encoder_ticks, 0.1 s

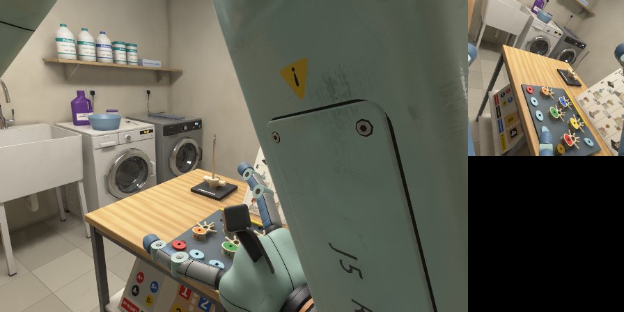R joints 75 34 121 55 104 -73, 252 -210 1129, 60 80 -7, 80 -60 0, 142, tips 0 -82 147, 71 41 147, -71 41 147. Torso joints 317. Base. Camera -3 -327 1314, 89 35 -30, 38 -92 6
2897,2440,3419,2672,3229,1217,142,0,-82,147,71,41,147,-71,41,147,317,0,0,2048

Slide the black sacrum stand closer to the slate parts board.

2895,2438,3421,2673,3227,1217,142,0,-82,147,71,41,147,-71,41,147,317,7,10,2048
